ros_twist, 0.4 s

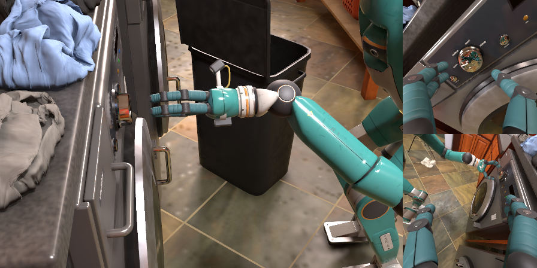R 499 -170 1037, 3 84 -55, 90 22 37, 126, tips 0 -75 146, 12 74 147, -12 74 147. L 676 280 884, 100 1 -1, 0 -73 -68, 80, tips 0 50 146, 12 -47 147, -12 -48 147. Camera 665 1019 1385, -7 -79 -61, -99 10 -2

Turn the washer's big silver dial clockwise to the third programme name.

right_twist: {linear: {x: 0.000, y: 0.000, z: 0.000}, angular: {x: 0.00, y: 0.00, z: 0.00}}
right_gripper: {position: 0.126}
right_thumb: {thumb_x: 0.000, thumb_y: 0.000, thumb_z: 0.000}
right_index: {index_x: 0.000, index_y: 0.000, index_z: 0.000}
right_middle: {middle_x: 0.000, middle_y: 0.000, middle_z: 0.000}
left_twist: {linear: {x: 0.098, y: -0.012, z: 0.006}, angular: {x: 0.00, y: 0.00, z: 0.00}}
left_gripper: {position: 0.052}
left_thumb: {thumb_x: 0.000, thumb_y: -0.012, thumb_z: 0.000}
left_index: {index_x: 0.000, index_y: 0.033, index_z: 0.000}
left_middle: {middle_x: 0.000, middle_y: 0.032, middle_z: 0.000}
